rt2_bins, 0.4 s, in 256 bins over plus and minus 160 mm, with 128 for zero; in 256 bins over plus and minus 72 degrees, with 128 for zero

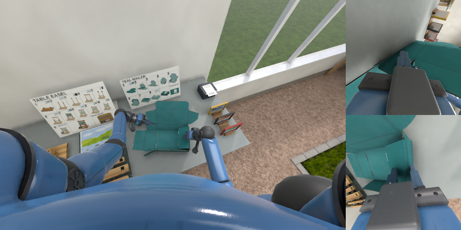R 409 -71 78, 23 34 -91, 10 -94 -32, 36. L 502 174 50, 1 -86 -50, 4 -50 86, 0. Base. Camera 97 5 887, 50 3 -86, 7 -100 0

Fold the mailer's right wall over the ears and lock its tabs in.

0 128 125 129 147 130 135 158 151 133 181 129 127 130 255 128 128 128
